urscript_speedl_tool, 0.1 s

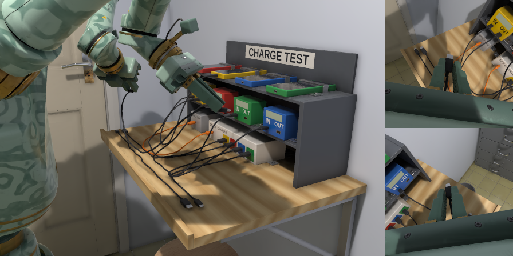R 46 164 667, 73 64 -24, -31 -1 -95, 11. L -178 192 992, 21 64 74, 96 1 -28, 15. Base. Camera 372, 0 30 95, 100 1 0

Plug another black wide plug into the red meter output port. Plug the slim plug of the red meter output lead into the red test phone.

speedl(in_tool([0.053, -0.089, -0.030, 0.53, 0.00, -0.47]), a=5) # right
rq_move(255) # right
speedl(in_tool([-0.034, 0.191, -0.043, -0.74, 0.02, 0.59]), a=5) # left
rq_move(255) # left
set_base([0.000, 0.000, 0.00])
